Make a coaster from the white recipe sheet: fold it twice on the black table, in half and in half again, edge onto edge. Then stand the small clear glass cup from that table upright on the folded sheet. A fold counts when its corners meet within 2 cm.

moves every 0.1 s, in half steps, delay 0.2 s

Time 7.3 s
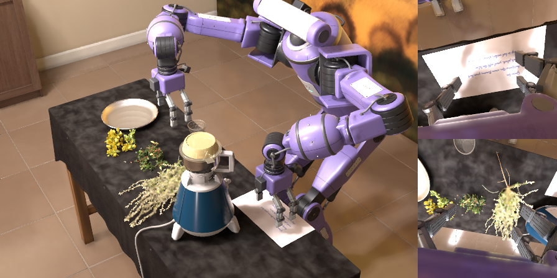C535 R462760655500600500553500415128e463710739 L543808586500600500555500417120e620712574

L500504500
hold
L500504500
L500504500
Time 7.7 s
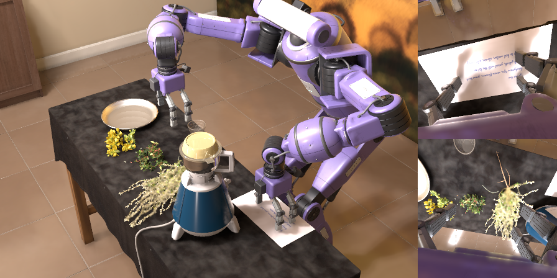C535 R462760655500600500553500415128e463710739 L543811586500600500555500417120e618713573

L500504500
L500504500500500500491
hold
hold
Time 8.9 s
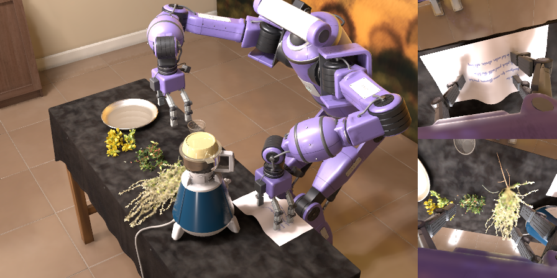C535 R462759655500600500553500415128e463710739 L543811586500600500555500416105e618713573

L503506499500500500490
L503508499500500500490
L501508498500498500490
L503508499500498500490
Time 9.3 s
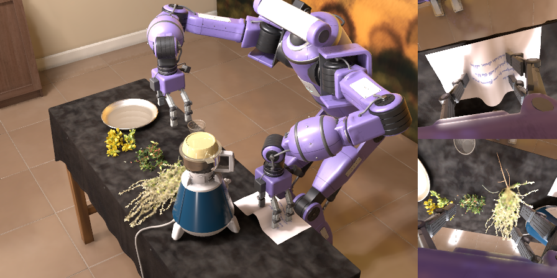C535 R462759655500600500553500415128e463710739 L543810586500600500554500416089e619712573

L503510499500500500490
L502510501500500500490
L502510501500498500490
L501510498500498500490
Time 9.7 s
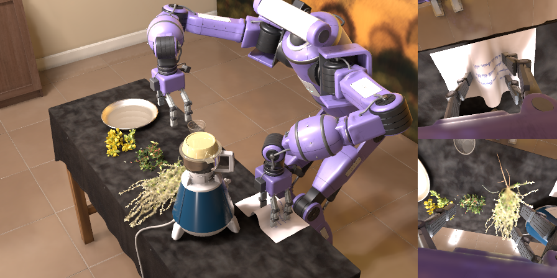C535 R462759655500600500553500415128e463710739 L543809586500600500554500416072e619712573

L501510498500500500490
L503508499500500500490
L503510499500500500490
hold
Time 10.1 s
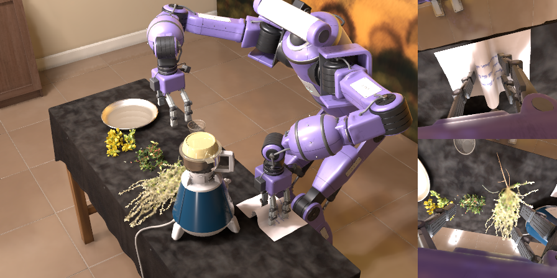C535 R462759655500600500553500415128e463710739 L543808586500600500555500416056e619712574

hold
L503510499500498500490
hold
L500508500
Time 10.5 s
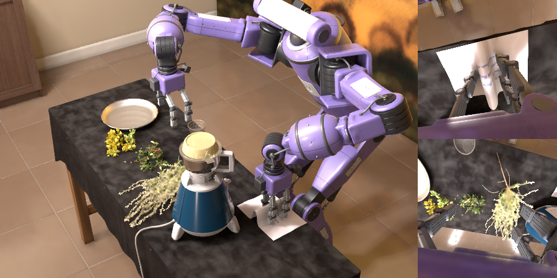C535 R462759655500600500553500415128e463710739 L543808586500600500554500416047e619712574

hold
L501510498
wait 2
L500496500500500500490
L500492500500500500490
L500490500500500500490
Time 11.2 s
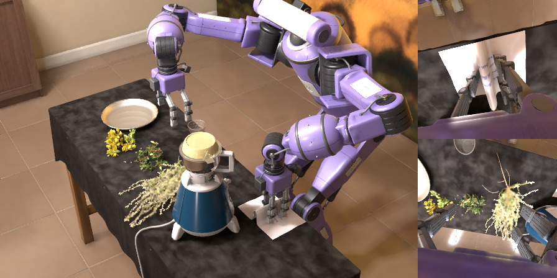C535 R462759655500600500553500415128e463710739 L543808586500600500555500416040e619712574

L500488500500500500490
L500486500500500500490
L500488500500500500490
L500490500500500500490
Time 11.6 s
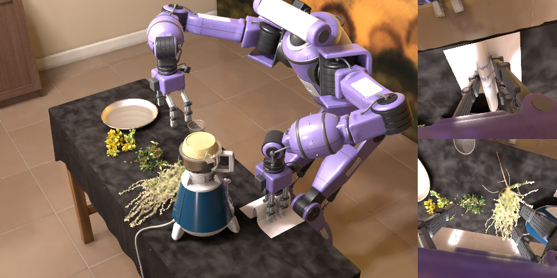C535 R462759655500600500553500415128e463710739 L543806586500600500555500416030e620712574

L500490500500500500490
L500494500500500500490
L500500500500500500490e501510498
Le507516497
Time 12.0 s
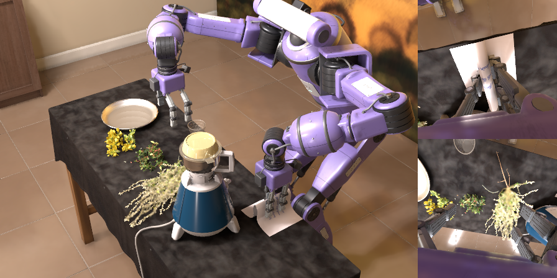C535 R462759655500600500553500415128e463710739 L543803586500600500555500416020e621711574

hold
Le504514498
L498498499
Le505510499
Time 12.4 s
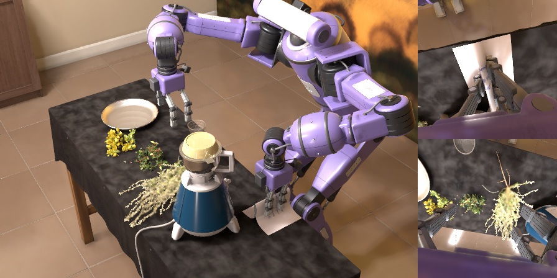C535 R462760655500600500553500415128e463710739 L543803586500600500555500416010e622713574

hold
Le504516498
hold
Le504518498
